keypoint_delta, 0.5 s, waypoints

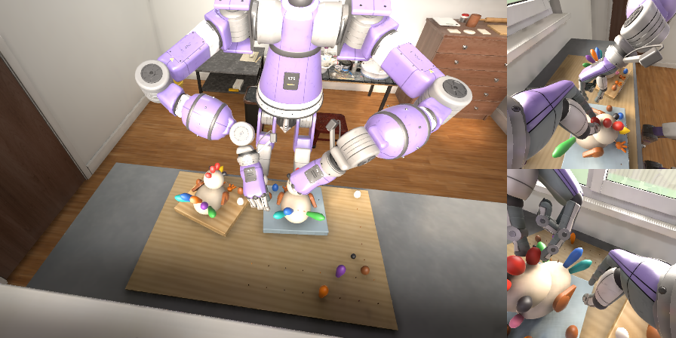R 43 636 473, 33 94 -2, -5 0 -100, 10, tips 15 29 124, 15 65 126, 6 44 74, -10 40 66. L 132 561 489, 2 88 48, 88 -24 40, 4, tips 15 -32 124, 16 -57 125, 7 -45 63, -10 -43 56. Base. Camera 728, 0 72 70, 100 0 0

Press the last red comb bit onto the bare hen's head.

R500500500500500505500500496t500500500i500500500m500500501r500500500 L500514508497500499505498503t505467485i506532483m500500499r500501500 B500500500
